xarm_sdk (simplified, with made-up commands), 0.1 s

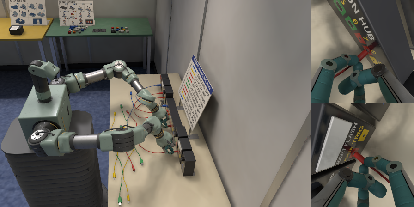R 670 -95 56, 55 -2 -84, -84 3 -55, 18, tips 0 29 101, 9 7 145, -7 8 144. L 675 125 57, 55 -1 -83, 83 -1 55, 23, tips 0 -28 101, 7 -12 145, -9 -14 147. Base. Camera 402 -1050 1127, 13 79 -60, 99 -13 4
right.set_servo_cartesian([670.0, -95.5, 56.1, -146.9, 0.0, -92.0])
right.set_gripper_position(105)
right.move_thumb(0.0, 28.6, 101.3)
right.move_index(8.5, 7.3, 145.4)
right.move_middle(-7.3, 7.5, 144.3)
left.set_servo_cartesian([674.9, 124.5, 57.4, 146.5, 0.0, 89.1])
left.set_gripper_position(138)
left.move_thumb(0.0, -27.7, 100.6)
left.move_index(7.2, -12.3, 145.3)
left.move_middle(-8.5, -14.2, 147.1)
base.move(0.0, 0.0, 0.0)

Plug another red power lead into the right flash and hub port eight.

right.set_servo_cartesian([669.5, -95.6, 53.0, -146.3, 0.0, -91.9])
right.set_gripper_position(4)
right.move_thumb(0.0, 28.6, 101.4)
right.move_index(-1.9, -0.5, 139.2)
right.move_middle(2.2, -0.3, 137.7)
left.set_servo_cartesian([688.7, 125.2, 59.9, 145.4, 0.0, 89.1])
left.set_gripper_position(44)
left.move_thumb(0.0, -27.6, 100.7)
left.move_index(-2.7, -1.2, 138.4)
left.move_middle(2.1, -3.8, 140.7)
base.move(0.1, -0.2, 0.0)
